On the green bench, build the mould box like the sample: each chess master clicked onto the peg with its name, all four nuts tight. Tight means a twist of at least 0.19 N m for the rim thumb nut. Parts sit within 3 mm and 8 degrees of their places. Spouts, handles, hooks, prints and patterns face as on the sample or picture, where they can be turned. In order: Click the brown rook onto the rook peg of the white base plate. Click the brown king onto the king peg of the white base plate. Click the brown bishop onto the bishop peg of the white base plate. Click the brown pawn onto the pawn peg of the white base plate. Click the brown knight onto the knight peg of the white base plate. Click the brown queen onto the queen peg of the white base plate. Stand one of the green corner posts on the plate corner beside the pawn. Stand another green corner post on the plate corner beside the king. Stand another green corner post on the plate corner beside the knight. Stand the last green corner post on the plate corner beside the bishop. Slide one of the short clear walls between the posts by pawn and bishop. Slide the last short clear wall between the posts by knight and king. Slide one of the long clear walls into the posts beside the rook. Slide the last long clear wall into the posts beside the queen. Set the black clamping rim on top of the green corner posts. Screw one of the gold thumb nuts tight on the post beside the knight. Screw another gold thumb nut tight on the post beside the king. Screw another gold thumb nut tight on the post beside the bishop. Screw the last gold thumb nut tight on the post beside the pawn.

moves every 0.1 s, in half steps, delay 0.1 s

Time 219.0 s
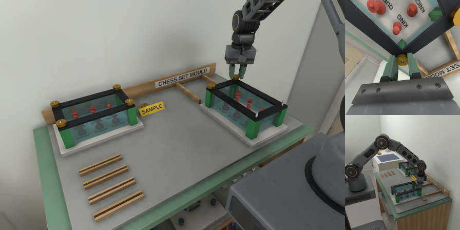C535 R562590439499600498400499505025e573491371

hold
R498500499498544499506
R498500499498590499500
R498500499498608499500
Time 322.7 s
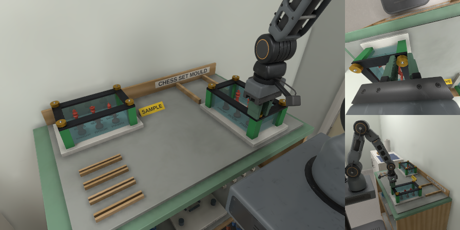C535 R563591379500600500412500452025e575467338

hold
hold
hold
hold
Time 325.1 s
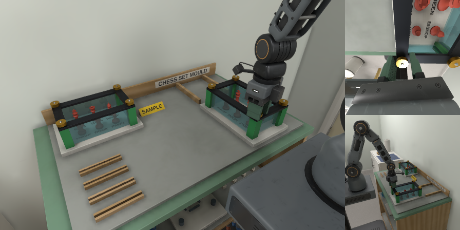C535 R563591380500600500559500581034e575468338

R500500500500390500500
R500500500500390500500
R499500502500388500500
R500500500501390498500
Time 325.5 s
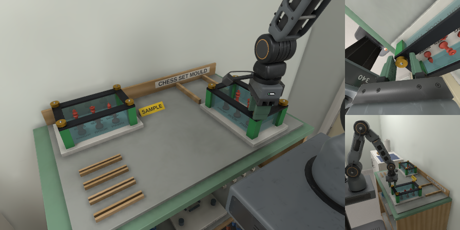C535 R563591380500600500479500598034e575468338

R500500500501390498500
R500500500500390500500
R500500500500398500500
R500500500500436500500
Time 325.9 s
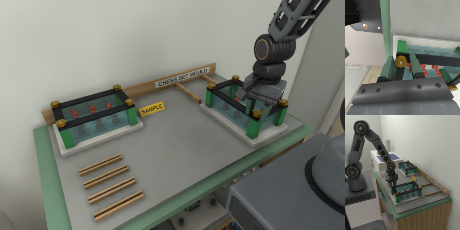C535 R563591380500600500414500551034e575468338

R500500500500476500500
hold
hold
R500500500500502500488
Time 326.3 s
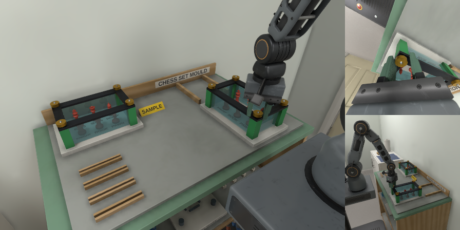C535 R563591380500600500406500533034e575468338

hold
hold
hold
hold
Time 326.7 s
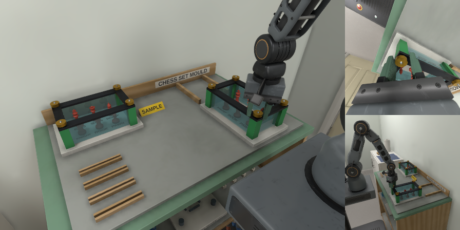C535 R563591380500600500406500534032e575468338

R499498502502500501500
R496498502502508501500
R498498503502546501500
R498498503502588501496
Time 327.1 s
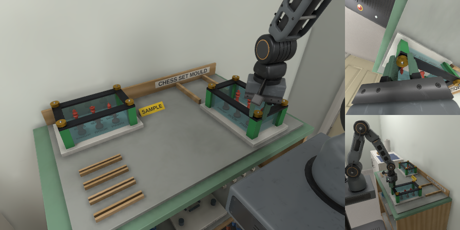C535 R563591379500600500408500540026e575468338

R496498502501608503500
R496498502501612503500
R496500502502612501500
R495500504502612501500
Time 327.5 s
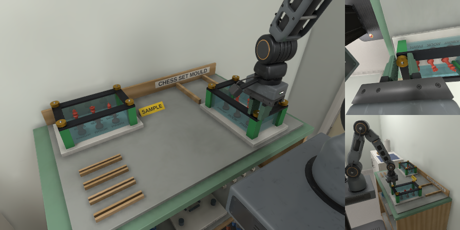C535 R563591379500600500464500593025e575468338

R495500504501612503500
R495500504501612503500
R494500506501612503500
R496500507501612503500
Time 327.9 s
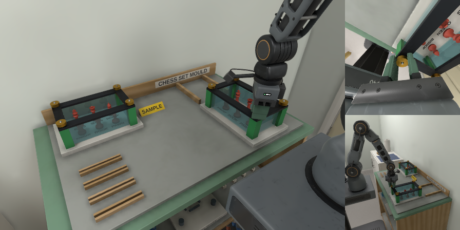C535 R563591379500600500545500589025e575468338

R496500507501612503500
R496500507501612503500
R496500507501612503500
R496500507501612503500
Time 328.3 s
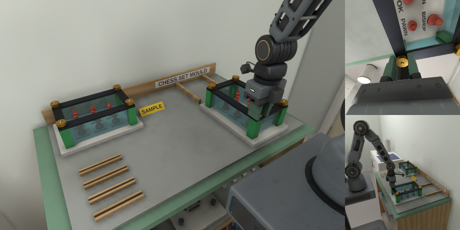C535 R563591379500600500596500527025e575468338

R498500508501612503500
R498500508502612501500
R498500508502612501500
R499500506502612501500
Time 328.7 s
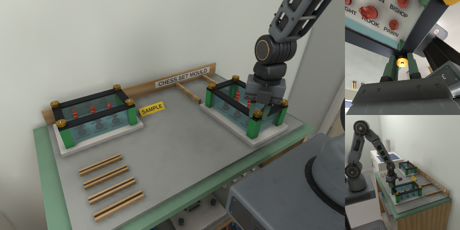C535 R563591379500600499584499446025e575468338

R500500507502612501500
R500500507502612501500
R500500507502612501500
R501500506502612501500
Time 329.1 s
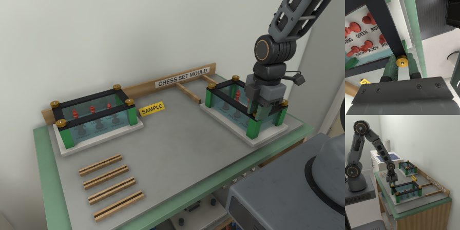C535 R563591379500600499516499401025e575468338

R500500504502612501500
R500500504502612501500
R500500504502612501500
R500500504502604501500
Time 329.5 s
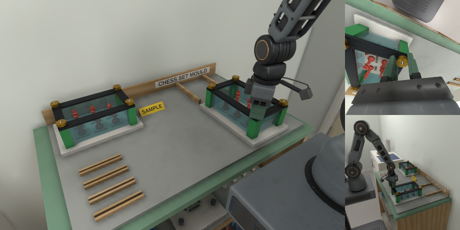C535 R563591379500600500438500422025e575468339

R501500503502566501500
hold
hold
hold
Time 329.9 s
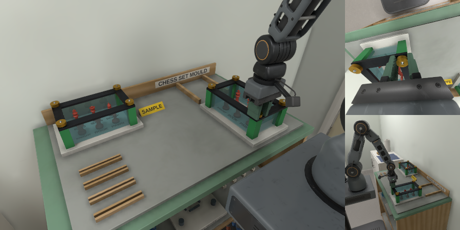C535 R563591379500600500412500452025e575468339

R499500502500500500510
R499500502500500500509
hold
hold
R500500500500476500500
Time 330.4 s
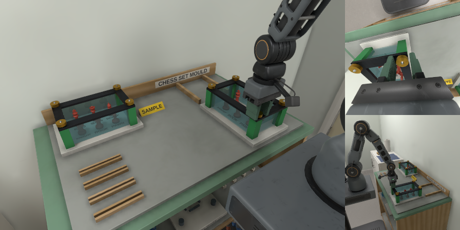C535 R563591380500600500412500452034e575468339

R500500500500432500500
R500500500500400500500
R500500500500390500500
R500500500500390500500
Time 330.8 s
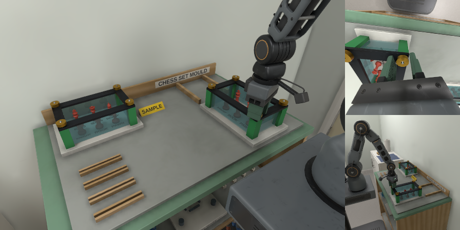C535 R563591380500600500451500413034e575468339

R500500500500390500500
R502500501500390500500
R502500501500390500500
R500500500502390501500
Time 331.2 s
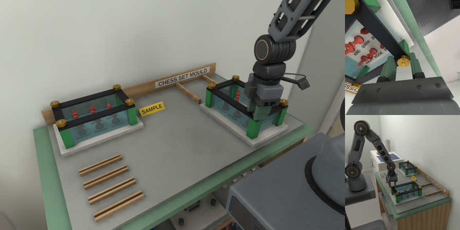C535 R563591380500600500531500405034e575468339

R500500500502390501500
R500500500501390498500
R500500500501388498500
R500500500501388498500
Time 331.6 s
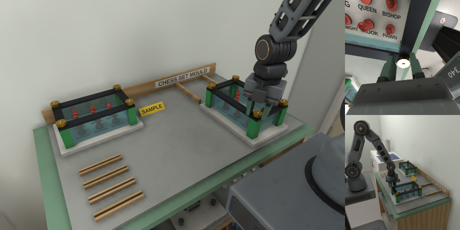C535 R563591380500600500591500459034e575468339

R500498500500390500500
R500500500500390500500
R500500500501390498500
R500500500501390498500
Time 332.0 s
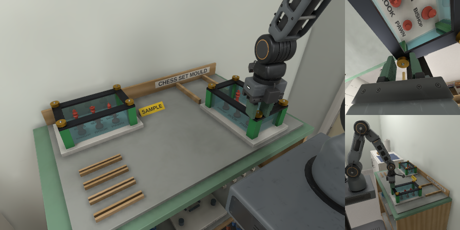C535 R563591380500600500591500541034e575468339

R500500500500390500500
R500500500500390500500
R500500500500390500500
R500500500501390498500
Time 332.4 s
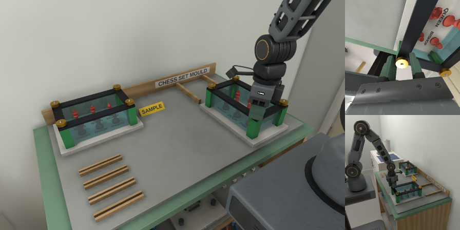C535 R563591380500600500531500595034e575468339

R500500500501390498500
R500500500500390500500
R500500500500390500500
R500500500500390500500
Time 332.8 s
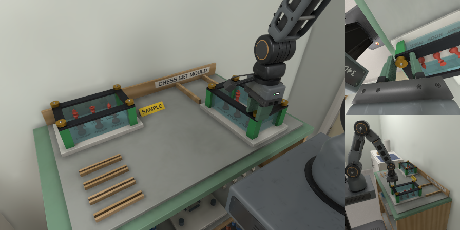C535 R563591380500600500450500587034e575468339

R500500500500388500500
R500500500502414501500
R500500500502460501500
R500498500500490500500
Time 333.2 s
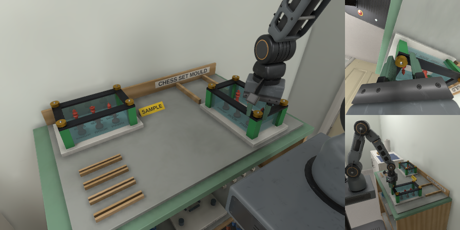C535 R563591380499600500406499535034e575468339

hold
hold
R500500500500500500488
hold
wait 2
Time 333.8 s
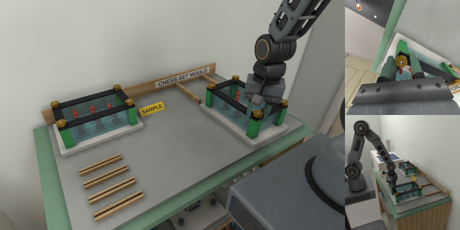C535 R563591380499600500406500533034e575468339

hold
hold
R498500503
hold
R498500503502526501496
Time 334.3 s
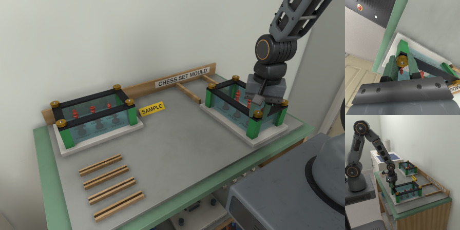C535 R563591379500600499406500533026e575468338

R498500503500570500500
R498500503500600500500
R498500503500610500500
R498500503500612500500
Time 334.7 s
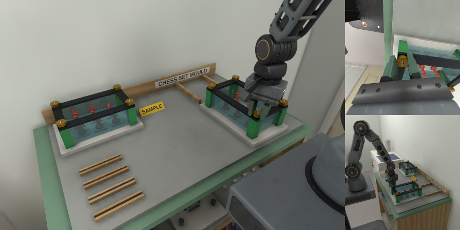C535 R563591379500600500437500577025e575468338

R497500505500612500500
R497500505500612500500
R497502505500612500500
R497502505499612502500
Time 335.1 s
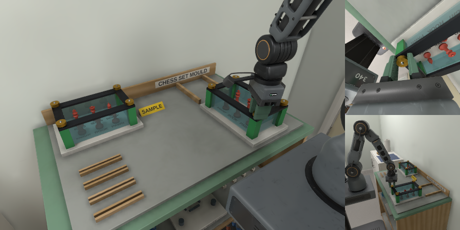C535 R563591379500600500515500599025e575468338

R497502505501612503500
R497502505502612501500
R496502507502612501500
R496502507502612501500
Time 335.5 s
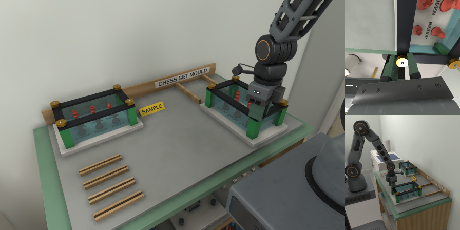C535 R563591379500600500583500555025e575468338

R496502507502612501500
R498502508502612501500
R498502508501612503500
R499502506501612503500
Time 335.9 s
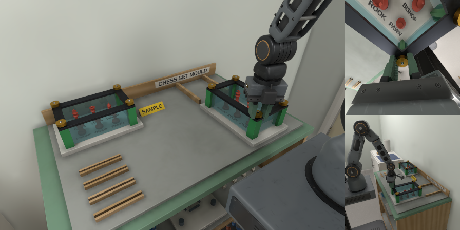C535 R563591379500600500597500475025e575468338

R499502506502612501500
R499502506500612500500
R499502506500612500500
R499502506502612501500
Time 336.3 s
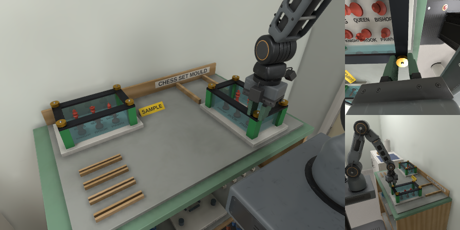C535 R563591379500600499546499411025e575468339

R500502504502612501500
R500502504502612501500
R500502504502612501500
R500502504500612500500
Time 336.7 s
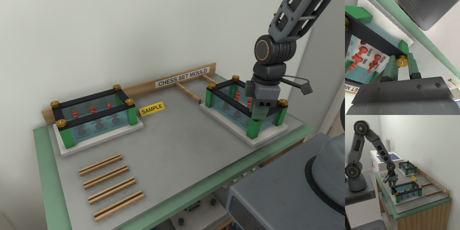C535 R563591379500600500465500406025e575468339

R500502504500612500500
R500502504502586501500
R500502504502542501500
hold
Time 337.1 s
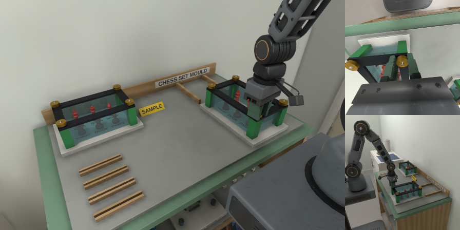C535 R563591379500600500414500449026e575468339

R501502503500506500500
hold
hold
R499502502502502501510
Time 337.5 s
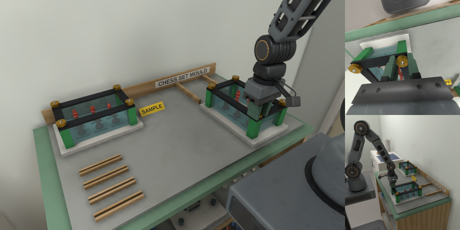C535 R563591380500600500413500451025e575468339

R499502502502502501509
hold
hold
hold
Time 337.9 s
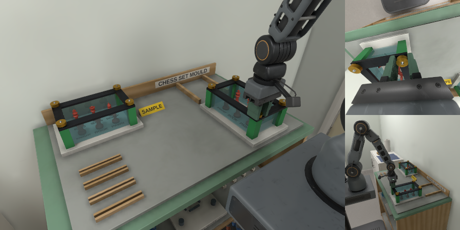C535 R563592380500600500413500451034e575468339

hold
R500498500500476500500
R500500500500432500500
R500500500500400500500
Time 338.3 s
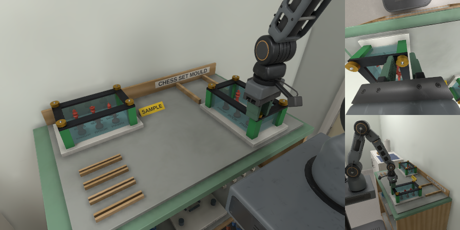C535 R563592380500600500427500432034e575468339

R502500501500392500500
R502500501501390498500
R500500500501390498500
R498500499500390500500
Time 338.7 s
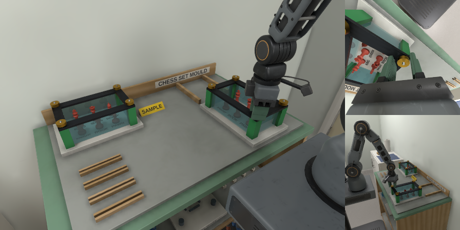C535 R563592380500600500501500400034e575468339

R500500500500390500500
R502500501501388498500
R500500500501390498500
R500500500500390500500
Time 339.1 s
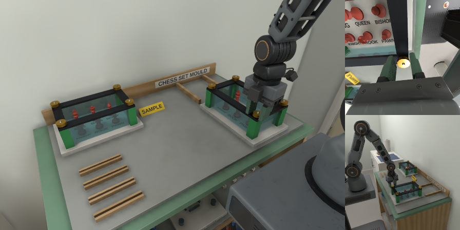C535 R563592380500600500575500433034e575468339

R500500500500390500500
R500500500500390500500
R500500500500390500500
R499500502501390498500
